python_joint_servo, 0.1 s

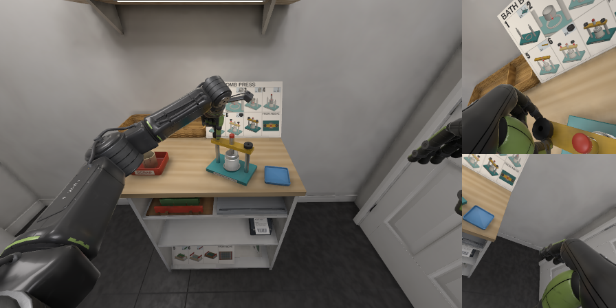R joints 119 61 -73 121 -88 100 -120, 391 -232 303, 0 0 -100, 100 0 0, 96, tips 15 -12 123, 21 106 124, 4 106 125, -13 107 122, -28 104 102. L joints 86 33 -66 76 44 -97 65, 638 255 164, 1 2 -100, -84 -55 -2, 16, tips 15 -25 124, 15 -67 125, 6 -45 63, -10 -42 56, -22 -42 51. Torso joints 364. Camera 106 26 497, 76 24 -60, 30 -95 0
right.servo_j([2.071, 1.062, -1.270, 2.118, -1.541, 1.753, -2.093])
right.gripper.move(0.096)
right.move_thumb(0.015, -0.012, 0.123)
right.move_index(0.021, 0.106, 0.124)
right.move_middle(0.004, 0.106, 0.125)
right.move_ring(-0.013, 0.107, 0.122)
right.move_little(-0.028, 0.104, 0.102)
left.servo_j([1.501, 0.567, -1.153, 1.330, 0.764, -1.695, 1.137])
left.gripper.move(0.016)
left.move_thumb(0.015, -0.025, 0.124)
left.move_index(0.015, -0.067, 0.125)
left.move_middle(0.006, -0.045, 0.063)
left.move_ring(-0.010, -0.042, 0.056)
left.move_little(-0.022, -0.042, 0.051)
torso.move(0.364)

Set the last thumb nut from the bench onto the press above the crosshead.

right.servo_j([2.071, 1.064, -1.270, 2.120, -1.541, 1.752, -2.092])
left.servo_j([1.499, 0.574, -1.151, 1.336, 0.765, -1.696, 1.134])
left.gripper.move(0.002)
left.move_thumb(0.017, -0.038, 0.121)
left.move_index(0.017, -0.052, 0.121)
left.move_ring(-0.010, -0.041, 0.057)
left.move_little(-0.021, -0.041, 0.051)
